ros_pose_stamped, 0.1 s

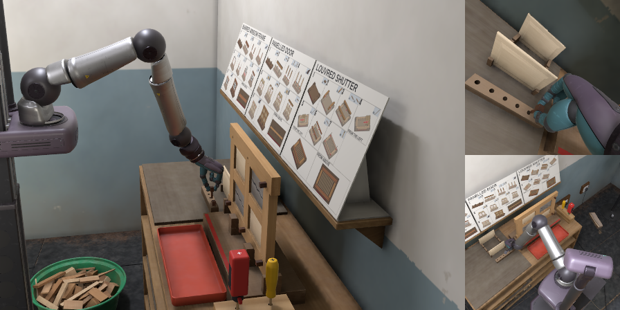R 604 33 856, 0 0 -100, 100 -5 0, 1, tips 15 36 124, 16 59 125, 7 45 63, -10 43 56, -22 41 51. Camera 156 -1708 1653, 27 90 -35, 96 -28 3
pose: {position: {x: 0.6040, y: 0.0327, z: 0.8557}, orientation: {x: -0.725, y: -0.688, z: -0.001, w: 0.000}}
gripper: {position: 0.0010}
thumb: {thumb_x: 0.0155, thumb_y: 0.0359, thumb_z: 0.1238}
index: {index_x: 0.0159, index_y: 0.0590, index_z: 0.1253}
middle: {middle_x: 0.0069, middle_y: 0.0447, middle_z: 0.0626}
ring: {ring_x: -0.0101, ring_y: 0.0432, ring_z: 0.0557}
little: {little_x: -0.0218, little_y: 0.0414, little_z: 0.0508}

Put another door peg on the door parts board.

pose: {position: {x: 0.6036, y: 0.0333, z: 0.8400}, orientation: {x: -0.725, y: -0.689, z: -0.001, w: 0.000}}
gripper: {position: 0.0000}
thumb: {thumb_x: 0.0163, thumb_y: 0.0460, thumb_z: 0.1202}
index: {index_x: 0.0176, index_y: 0.0480, index_z: 0.1217}
middle: {middle_x: 0.0068, middle_y: 0.0448, middle_z: 0.0632}
ring: {ring_x: -0.0103, ring_y: 0.0435, ring_z: 0.0555}
little: {little_x: -0.0211, little_y: 0.0405, little_z: 0.0516}
